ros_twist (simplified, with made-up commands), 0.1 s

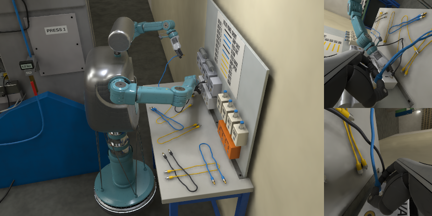R 566 120 67, 60 10 -79, -16 99 0, 2, tips 21 35 105, 19 57 107, 7 46 62. L 469 281 246, 41 0 -91, -1 100 0, 2, tips 19 -34 106, 19 -57 108, 7 -45 63. Base. Camera 117 -1546 1245, 9 79 -61, 99 -13 -2

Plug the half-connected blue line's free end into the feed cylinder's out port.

right_twist: {linear: {x: -0.025, y: 0.005, z: 0.001}, angular: {x: 0.00, y: 0.00, z: 0.00}}
right_gripper: {position: 0.000}
right_thumb: {thumb_x: 0.000, thumb_y: 0.000, thumb_z: 0.000}
right_index: {index_x: 0.000, index_y: 0.000, index_z: 0.000}
right_middle: {middle_x: 0.000, middle_y: 0.000, middle_z: 0.000}
left_twist: {linear: {x: 0.000, y: 0.000, z: 0.000}, angular: {x: 0.00, y: 0.00, z: 0.00}}
left_gripper: {position: 0.000}
left_thumb: {thumb_x: 0.000, thumb_y: 0.000, thumb_z: 0.000}
left_index: {index_x: 0.000, index_y: 0.000, index_z: 0.000}
left_middle: {middle_x: 0.000, middle_y: 0.000, middle_z: 0.000}
cmd_vel: {linear: {x: 0.000, y: 0.000}, angular: {z: 0.00}}
